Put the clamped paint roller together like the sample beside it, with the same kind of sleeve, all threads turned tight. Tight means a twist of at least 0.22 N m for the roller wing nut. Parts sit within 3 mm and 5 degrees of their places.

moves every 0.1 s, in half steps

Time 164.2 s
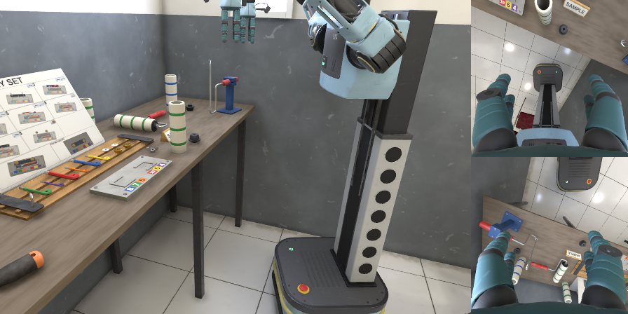C524 R513523602500600500505500400111t519434631i519566631m481566631r481434631e580475639 L497517528500600500495500600112t519566631i519434631m481434631r481566631e542476467

R504498498 L503498496
B503502501
B511505505
B523511510
L495504494 B534516514
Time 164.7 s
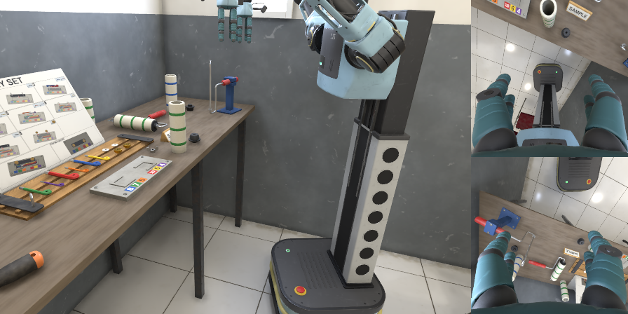C524 R508522597500600499506500400111t519434631i519566631m481566631r481434631e574475636 L493516523500600500493500600112t519566631i519434631m481434631r481566631e539476463

B543521517
B549524520
R498500496 B553527522
B553527522
B550525521
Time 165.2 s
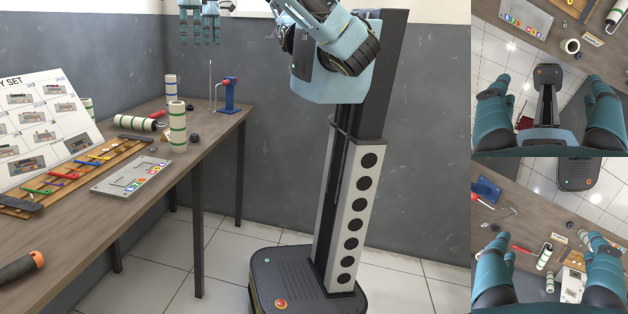C524 R476523574501600500514500401111t519434631i519566631m481566631r481434631e542475619 L467517498500600500486500599112t519566631i519434631m481434631r481566631e519476444

B545522519
B538518516
B528514512
B516508507
hold
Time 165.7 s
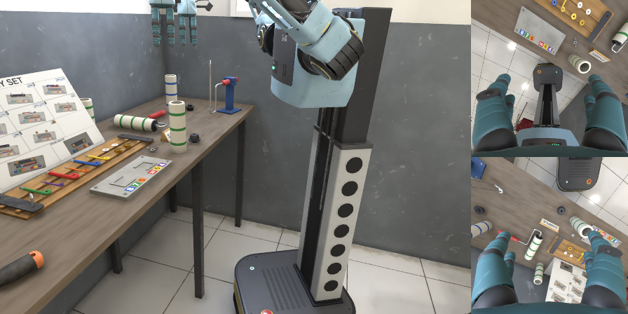C524 R459523559501600500518500402111t519434631i519566631m481566631r481434631e521476606 L453517483501600500482500598112t519566631i519434631m481434631r481566631e507475430

hold
hold
hold
hold
hold
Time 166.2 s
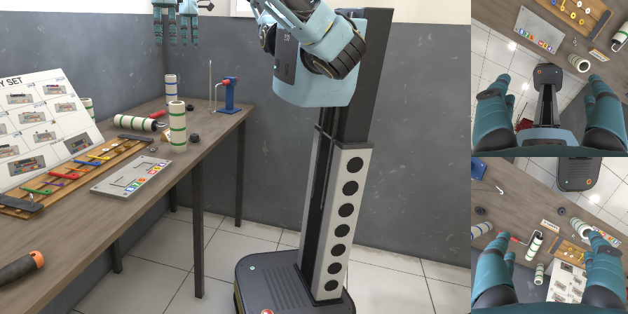C524 R460523560501600500518500402111t519434631i519566631m481566631r481434631e521475606 L454517484500600500482500598112t519566631i519434631m481434631r481566631e507476430

hold
hold
L507496501
hold
hold
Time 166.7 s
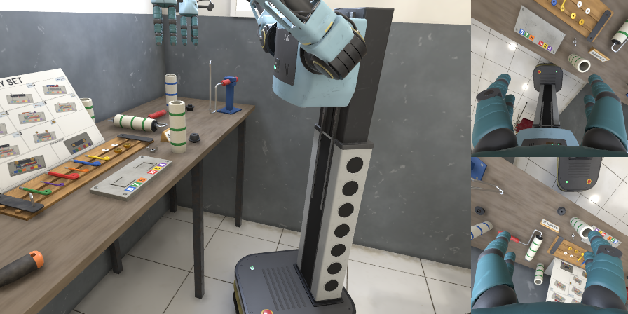C524 R460523560500600500518500402111t519434631i519566631m481566631r481434631e521476606 L454517485500600500482500598112t519566631i519434631m481434631r481566631e507476430

hold
hold
hold
R509532491501486497500t500509500i500491500m500491500r500509500
R512570480503474496500t500512500i500488500m500488500r500512500
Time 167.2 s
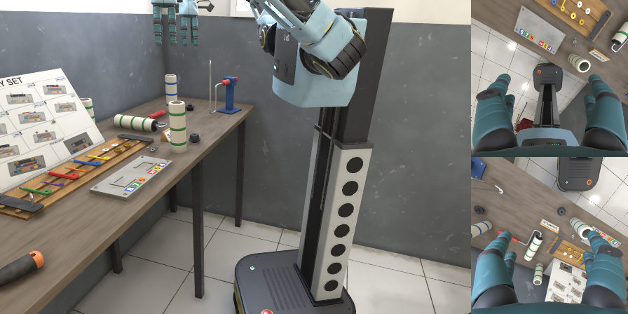C524 R460523560501600500519500402111t519436631i519564631m481564631r481436631e520476606 L454517484500600500482500598112t519566631i519434631m481434631r481566631e507476430

R517614471502466495500t500511500i500489500m500489500r500511500
R520642465502464495500t500511499i500490499m500490499r500510499
R525658460500468496500t500511500i500489500m500489500r500511500e456528502
R527664460501470497500t500507500i500494500m500494500r500506500e447526493
R528668459501472497500t500508501i500487501m500487501r500514501e437522483
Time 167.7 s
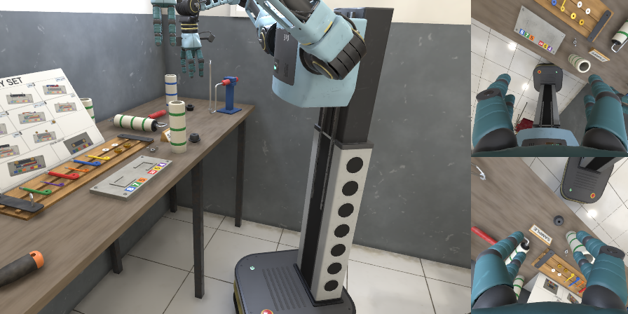C524 R463549554504600502540500408077t519454631i519548631m481548631r481452631e514480606 L454517484500600500482500598112t519566631i519434631m481434631r481566631e507476430

R527668461501472497500t500503500i500496500m500496500r500504500e426520470
R526670462501472497500t500501500i500499500m500499500r500501500e416520458
R525668465501472497500t500513499i500482498m500482498r500518498e407526449
R521654471499478498500t500500499i500500499m500500499r500500499
R518632477499484498500
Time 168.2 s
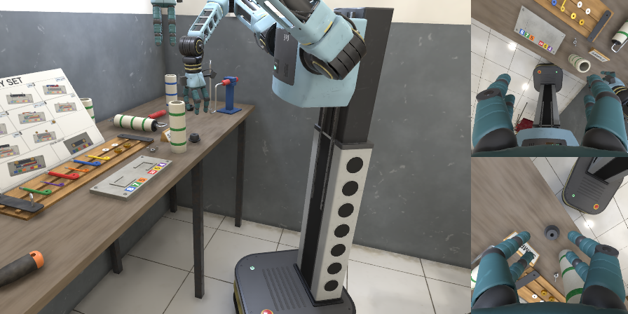C524 R467584547506600505557501418057t519462631i519536631m481536631r481464631e498484598 L454517484500600500482500598112t519566631i519434631m481434631r481566631e507476430

R513590486t500493500i500508500m500508500
Rr500495500
R505520497
R504506498
hold
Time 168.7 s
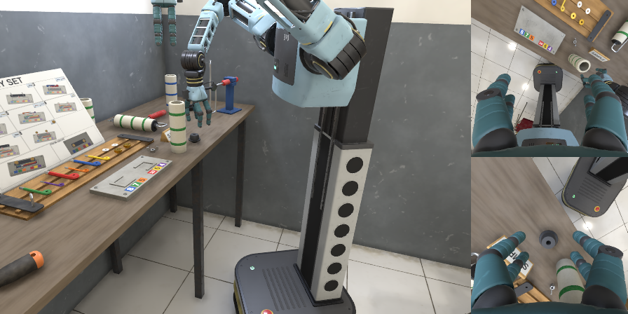C524 R469593546506600505559500419069t519457631i519543631m481543631r481457631e491487594 L454517484500600500482500598112t519566631i519434631m481434631r481566631e507476430

hold
R500518500t500506500i500494500m500494500r500506500
R500536500t500512500i500488500m500488500r500512500
R501552502t500512500r500512500e474534493
R501556502t500512500i500488500m500488500r500512500e475544499
R501552502t500502500i500498500m500498500r500502500e478544500
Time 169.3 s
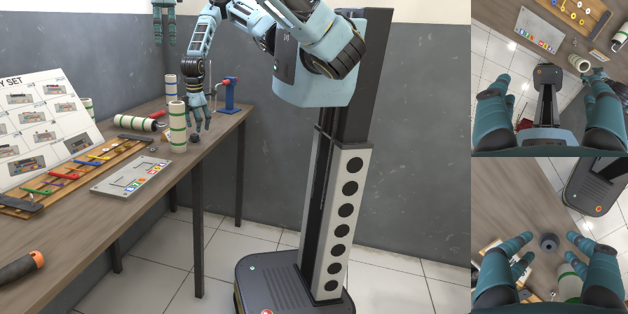C524 R468598546506600505559500419048t519468631i519533631m481533631r481467631e488491592 L454517484500600500482500598112t519566631i519434631m481434631r481566631e507476430

R503546501t500505499i500492499m500492499r500508499
R503538501t500505500i500494500m500494500r500505500
R504528498t500505500
R504518498t500502500i500497500m500497500r500503500
Rt500505499i500491498m500491498r500509498
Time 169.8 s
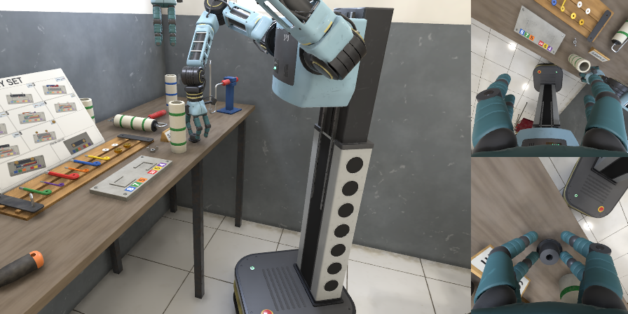C524 R468607546506600505559500419033t519475631i519525631m481525631r481474631e485496591 L454517484500600500482500598112t519566631i519434631m481434631r481566631e507476430

Rt500501500i500500499m500499500r500502500
Ri500501500
hold
Rr500502500
Rt500499500
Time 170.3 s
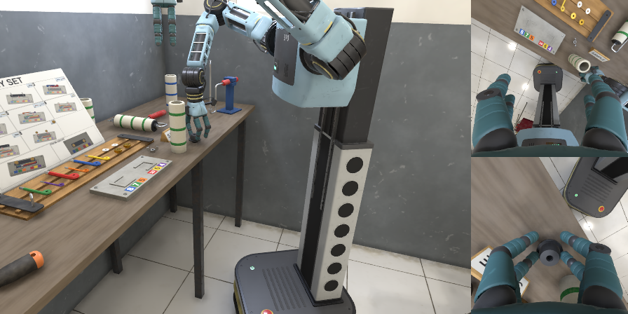C524 R468607546506600504559500419031t519476631i519524631m481525631r481475631e485496591 L454517484500600500482500598112t519566631i519434631m481434631r481566631e507476430

R502498499m500498499
R502494499
R502488499r500503499
R502474499m500497499
R503454501500498500500
R502428508500494500500
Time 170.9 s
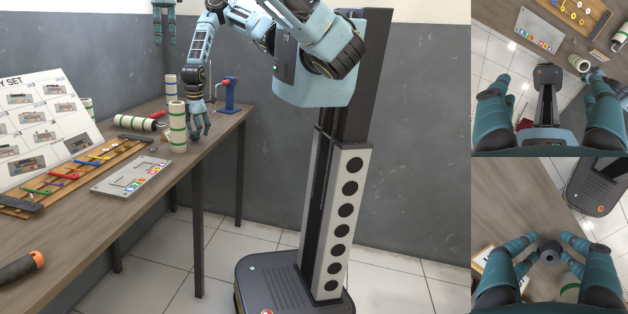C524 R468604546506600504559500419031t519476631i519524631m481525631r481475631e486494592 L454517484500600500482500598112t519566631i519434631m481434631r481566631e507476430

R499408525500486500500r500503500
R494414559501472502500m500497500
R493430596500460500500
R494446620502456499500m500496500
R497452632502456499500r500504499
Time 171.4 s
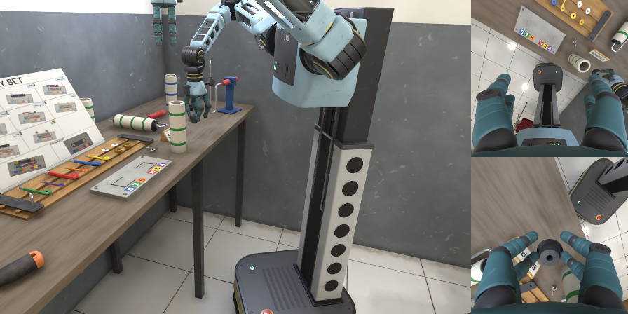C524 R467591556505600505570500428031t519476631i519524631m481525631r481475631e502491606 L454517484500600500482500598112t519566631i519434631m481434631r481566631e507476430

R504452622502462499500
R508452604502470499500m500496499
R509462570502480499500
hold
Rr500504499
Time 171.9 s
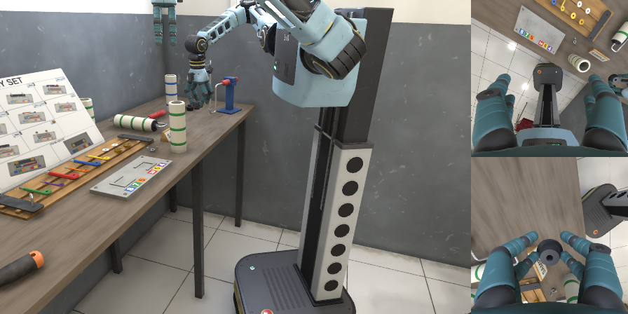C524 R467582577504600505584500445031t519476631i519524631m481525631r481475631e519493616 L454517484500600500482500598112t519566631i519434631m481434631r481566631e507476430

R504496507
Rm500495499
hold
hold
hold
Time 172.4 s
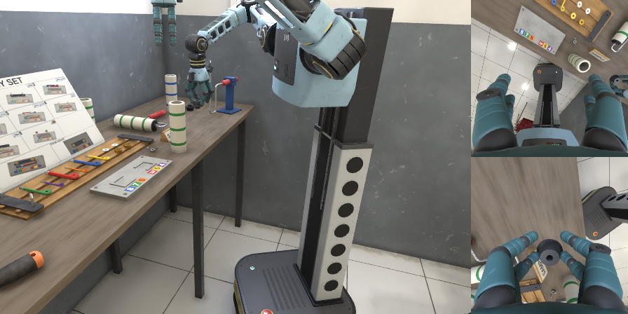C524 R467582578504600506584500446031t519476631i519524631m481525631r481475631e520493616 L454517484500600500482500598112t519566631i519434631m481434631r481566631e507476430

Rr500505498
Rm500495498
R503496496
Rr500505499
hold
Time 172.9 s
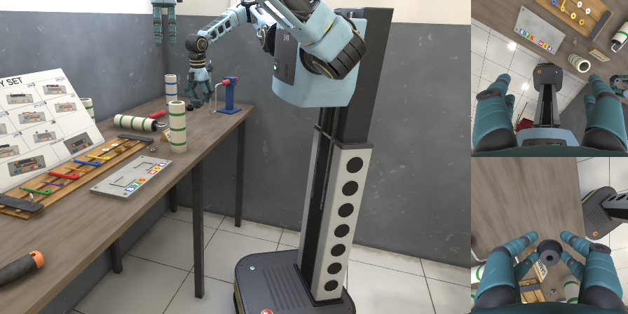C524 R467581577504600506584500446031t519476631i519524631m481524631r481476631e520493616 L454517484500600500482500598112t519566631i519434631m481434631r481566631e507476430

R504498498
Rm500495499
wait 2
R505474527500498500500
R508448556500496500500r500506499
R513418588501494502500m500494499
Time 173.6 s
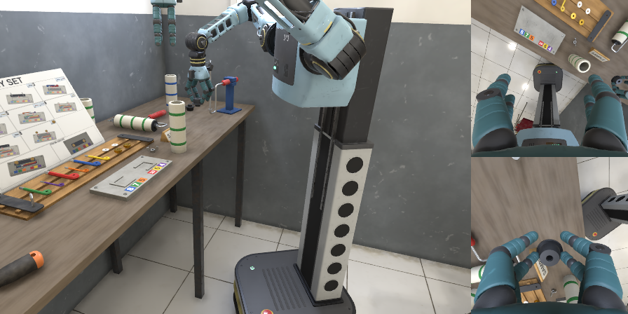C524 R467579580504600506584500446031t519476631i519524631m481524631r481475631e522490616 L454517484500600500482500598112t519566631i519434631m481434631r481566631e507476430

R517396604503492501500
R520382609502492499500
R521374611502494499500
R521370608502494499500m500494499
R522368605502492499500
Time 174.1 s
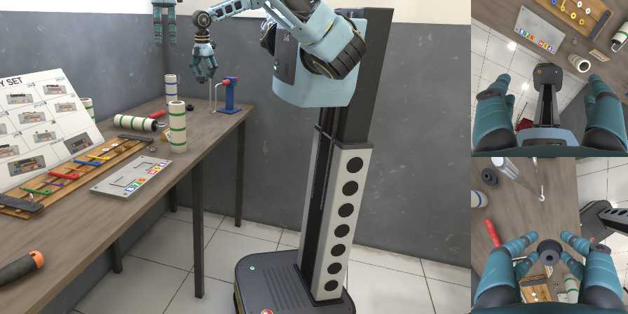C524 R470560599503600506587501450031t519476631i519524631m481524631r481476631e540480612 L454517484500600500482500598112t519566631i519434631m481434631r481566631e507476430

R523368598500492500500r500506499
R521376590499492498500
R519394573501492497500m500494499
R516416557
R511444535502496499500
